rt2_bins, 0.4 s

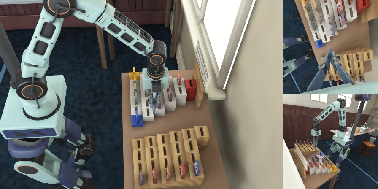R 487 0 195, 0 0 -100, 100 0 0, 8. Base. Camera 383 -730 1153, 4 63 -78, 100 -7 0

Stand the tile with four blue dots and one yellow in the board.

0 87 185 111 128 128 128 255 128 128 128
